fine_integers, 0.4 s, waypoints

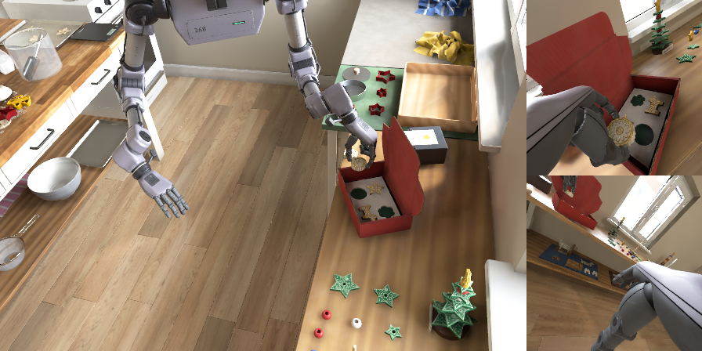R 373 -262 44, 19 18 -96, 72 64 26, 96, tips 15 -12 123, 26 105 124, 5 106 125, -16 106 122, -40 102 103. L 403 363 119, 16 -13 -98, -59 -81 1, 31, tips 15 -14 124, 23 -76 126, 5 -44 72, -11 -40 64, -27 -38 57. Base. Camera 1420 -11 1138, -71 4 -70, 16 98 -10
37346,-26174,4438,12374,27481,3694,9600,1502,-1206,12306,2592,10543,12444,500,10634,12532,-1610,10619,12174,-3972,10203,10318,40320,36290,11853,29051,-9373,2895,3107,1466,-1368,12434,2307,-7583,12599,500,-4367,7242,-1133,-4001,6430,-2707,-3756,5746,0,0,0

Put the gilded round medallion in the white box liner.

37347,-26198,4445,12373,27486,3695,9600,1499,-1201,12307,2591,10539,12445,500,10631,12533,-1610,10615,12175,-3972,10200,10320,44361,35653,9185,27688,-12266,2799,2872,1481,-1522,12430,2311,-7422,12585,500,-4366,7231,-1132,-4001,6420,-2706,-3758,5738,6,-9,-1
